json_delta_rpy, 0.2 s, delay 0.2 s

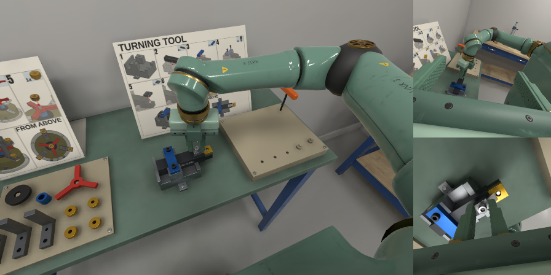R 439 -119 63, 0 -1 -100, -35 -94 1, 22. L 394 228 355, 5 -100 -7, -99 -5 12, 110. Base. Head -21 50. Camera 130 -28 483, 60 -23 -76, -36 -93 0

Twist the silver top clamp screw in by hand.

{"right": {"position": {"x": 0.1, "y": -0.1, "z": -0.7}, "rotation": {"roll": 0.2, "pitch": 0.4, "yaw": 25.4}}}
